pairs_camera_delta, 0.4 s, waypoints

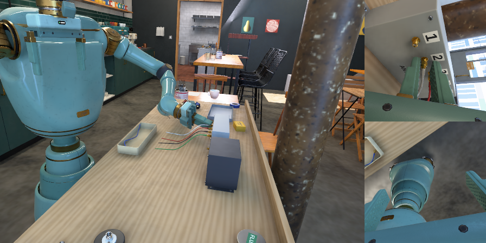R -309 -138 588, -5 94 35, -50 28 -82, 110. L 108 12 933, 83 39 -39, -5 -66 -75, 16. Base. Camera 1255, 5 -94 -35

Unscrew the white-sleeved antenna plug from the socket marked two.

R: position x=+0 y=+0 z=+0 | L: position x=+0 y=+2 z=+0 rotation rx=-0.9 ry=-0.6 rz=+0.4 grip=+7 | base forward=+0 left=+0 turn_left=+0.0
